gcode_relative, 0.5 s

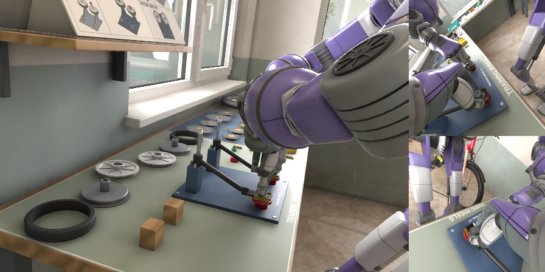R 297 -76 56, 1 -1 -100, -49 87 -1, 15, tips 15 26 124, 15 69 125, 6 43 74, -10 40 66. L 297 74 57, -1 1 -100, 2 100 1, 15, tips 15 -26 124, 15 -68 126, 6 -43 74, -10 -40 66. Base. Camera 231 756 349, 29 -92 -27, -94 -33 10

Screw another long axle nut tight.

T1 G91 G1 X-1.1 Y0.3 Z0.6 A0.2 B0.5 C56.5 S15.5
T2 G91 G1 X0.0 Y-0.5 Z0.3 A-0.1 B-0.1 C56.1 S14.9
